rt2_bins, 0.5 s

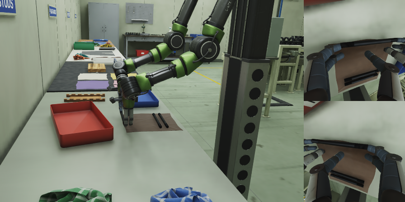R 508 -65 869, -2 33 -94, 6 -94 -33, 52, tips 0 -34 145, 12 38 147, -12 33 147. L 508 69 869, -2 -33 -94, -7 -94 33, 53, tips 0 34 145, 12 -39 147, -12 -33 146. Base. Camera 668 1257 1316, -22 -93 -29, -98 21 4

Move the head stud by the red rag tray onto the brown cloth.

0 78 127 128 128 128 128 181 128 128 128 128 125 125 128 128 128 79 130 129 128 128 128 182 128 128 128 128 130 125 128 128 128 128 128 128
